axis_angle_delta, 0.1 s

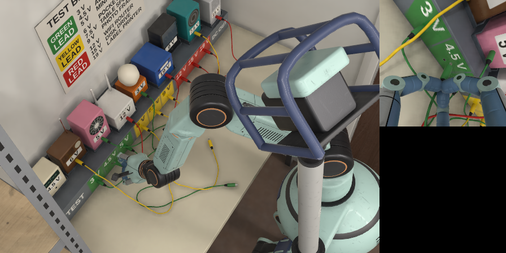R 538 241 77, 75 -5 -66, 28 -88 38, 0, tips 0 -9 133, 5 3 131, -7 5 132. Base. Camera -158 716 1541, 34 -41 -84, -83 -55 -7

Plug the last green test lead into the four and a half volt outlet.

position: 1.0 0.0 -2.9; rotation: 0.09 -0.13 0.99 7.1; gripper: 0.0; thumb: 0.0 0.5 -0.3; index: -0.5 -0.3 -0.4; middle: 0.7 -0.4 -0.5
base: 0.0 0.0 0.0
